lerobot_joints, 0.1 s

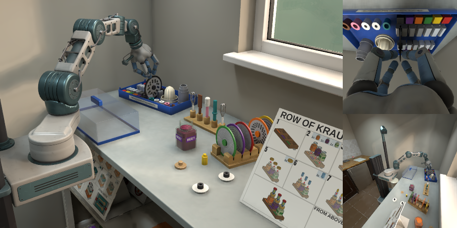R joints -53 20 47 56 18 52 -38, 702 400 144, 42 5 -90, 52 81 29, 21, tips 0 -20 157, 20 0 157, 0 20 157, -20 0 157. Torso joints 587. Base. Camera -302 -1128 701, 55 74 -39, 80 -60 -1
{"j1.pos": -53.2, "j2.pos": 20.2, "j3.pos": 47.1, "j4.pos": 56.2, "j5.pos": 17.6, "j6.pos": 52.4, "j7.pos": -37.8, "grip.pos": 13, "thumb_x.pos": 0.0, "thumb_y.pos": -20.0, "thumb_z.pos": 157.4, "index_x.pos": 19.8, "index_y.pos": 0.0, "index_z.pos": 157.4, "middle_x.pos": 0.0, "middle_y.pos": 19.6, "middle_z.pos": 157.2, "ring_x.pos": -19.7, "ring_y.pos": 0.0, "ring_z.pos": 157.2, "t1.pos": 587.3, "forward.pos": 0.0, "left.pos": 0.0, "turn_left.pos": 0.0}

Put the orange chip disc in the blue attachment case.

{"j1.pos": -52.8, "j2.pos": 21.6, "j3.pos": 43.7, "j4.pos": 55.8, "j5.pos": 18.5, "j6.pos": 56.4, "j7.pos": -37.2, "grip.pos": 13, "thumb_x.pos": 0.0, "thumb_y.pos": -20.1, "thumb_z.pos": 157.3, "index_x.pos": 20.0, "index_y.pos": 0.0, "index_z.pos": 157.3, "middle_x.pos": 0.0, "middle_y.pos": 19.8, "middle_z.pos": 157.1, "ring_x.pos": -19.9, "ring_y.pos": 0.0, "ring_z.pos": 157.2, "t1.pos": 588.1, "forward.pos": 0.0, "left.pos": 0.0, "turn_left.pos": 0.0}
